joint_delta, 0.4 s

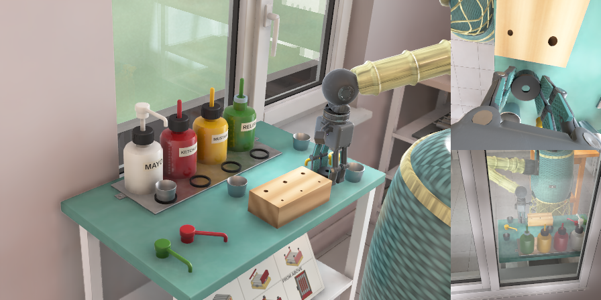R joints 124 55 55 126 -79 -73 -29, 590 -230 41, 0 0 -100, 100 4 0, 48. Torso joints 452. Camera -298 719 751, 72 -51 -46, -56 -83 5

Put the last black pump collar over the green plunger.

R521464553422568446375494
